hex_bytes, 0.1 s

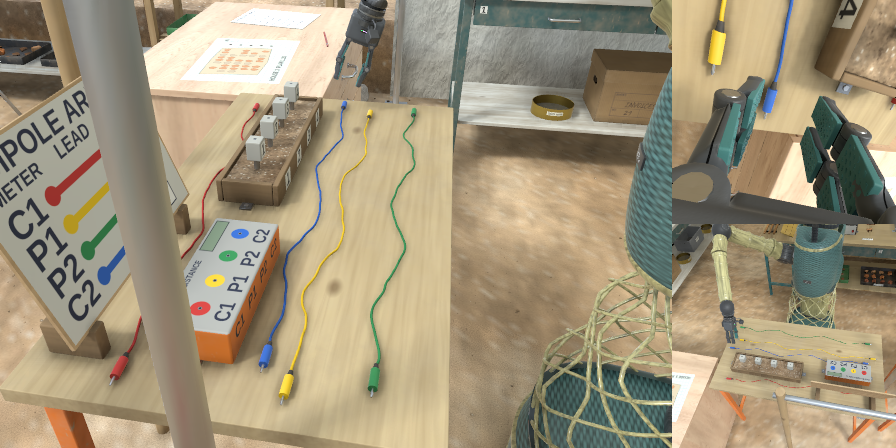R 37 505 1403, -30 95 4, -95 -30 12, 45. Camera 606, 0 56 83, 100 0 0

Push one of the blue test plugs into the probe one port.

7F07D5872800800800D24
